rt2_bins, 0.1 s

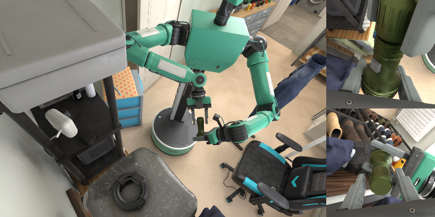R 572 -50 1308, 63 28 -72, -6 95 32, 48. L 618 -39 1232, -18 -61 -77, -69 64 -34, 48. Camera 1043 -282 2021, -58 5 -81, -10 99 13

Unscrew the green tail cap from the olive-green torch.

0 128 128 129 154 144 97 143 129 127 129 122 124 137 166
